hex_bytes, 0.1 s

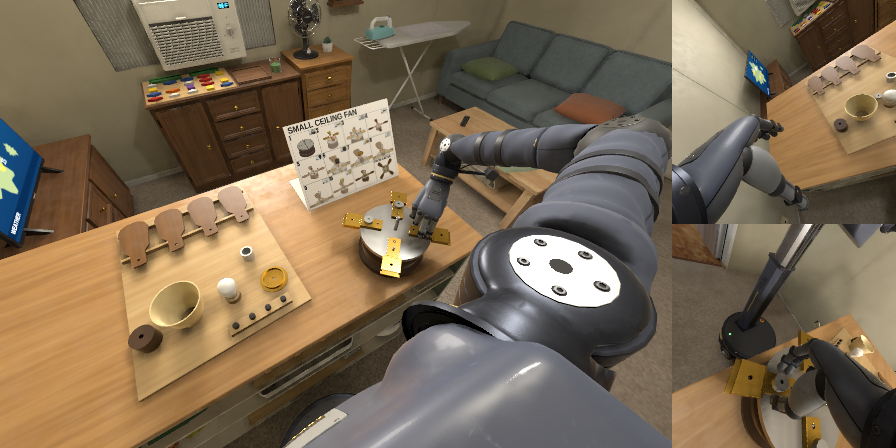R 257 574 458, 0 100 1, -49 1 -87, 37, tips 15 21 124, 24 72 126, 7 73 125, -10 40 66, -22 40 59. L -466 283 -36, 0 100 0, 64 0 -77, 96, tips 15 12 123, 21 -106 124, 4 -106 125, -13 -107 122, -28 -104 102. Base. Head -40 50. Camera 715, 0 77 64, 100 0 0

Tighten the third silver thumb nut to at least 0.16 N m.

7FE8088038107F853D9E9800800800800800800800800800800800800800800800800800800800800800000800800800800800800800800800800800800800800800800800800800800
